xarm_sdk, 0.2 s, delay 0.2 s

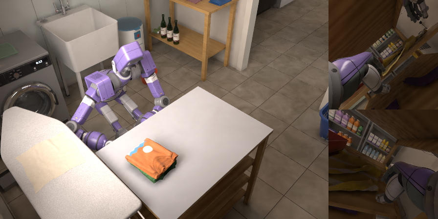R 615 -363 574, 38 0 -93, 91 -22 37, 44, tips 15 17 124, 21 76 125, 4 76 125, -12 77 121. L 561 -97 495, 68 -1 -73, -72 17 -67, 44, tips 15 -17 124, 21 -76 125, 4 -77 126, -13 -77 121. Base. Camera 1584 -920 2102, -55 49 -67, 69 73 -3
right.set_servo_cartesian([615.4, -363.3, 574.1, 158.5, -4.8, 78.4])
right.set_gripper_position(388)
right.move_thumb(15.3, 17.2, 124.4)
right.move_index(20.9, 75.8, 125.4)
right.move_middle(3.8, 76.4, 125.1)
right.move_ring(-12.2, 76.8, 121.4)
left.set_servo_cartesian([560.7, -97.2, 494.5, -137.3, 6.1, -97.3])
left.set_gripper_position(388)
left.move_thumb(15.2, -17.3, 124.0)
left.move_index(21.0, -75.7, 125.4)
left.move_middle(3.9, -76.6, 125.6)
left.move_ring(-12.6, -77.0, 121.4)
base.move(0.0, 0.0, 0.0)

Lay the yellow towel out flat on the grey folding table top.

right.set_servo_cartesian([615.6, -363.4, 574.0, 158.5, -4.8, 78.4])
right.set_gripper_position(386)
right.move_thumb(15.4, 17.2, 124.3)
right.move_index(20.9, 75.4, 125.4)
right.move_middle(3.8, 76.5, 125.1)
right.move_ring(-12.2, 77.1, 121.3)
left.set_servo_cartesian([562.0, -101.7, 493.3, -130.7, 5.2, -95.2])
left.set_gripper_position(371)
left.move_thumb(15.3, -17.2, 124.0)
left.move_index(20.9, -72.4, 125.1)
left.move_middle(3.9, -76.4, 124.8)
left.move_ring(-12.7, -77.1, 121.4)
